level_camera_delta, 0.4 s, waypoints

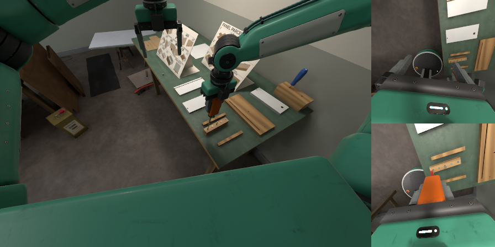R 112 375 341, 1 100 0, 92 -1 38, 42. L -83 218 456, 0 100 0, 99 0 16, 110. Base. Head -9 55. Camera 581, 0 83 56, 100 0 0

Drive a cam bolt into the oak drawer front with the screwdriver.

R501501498500500500490 L500500500 B500500500
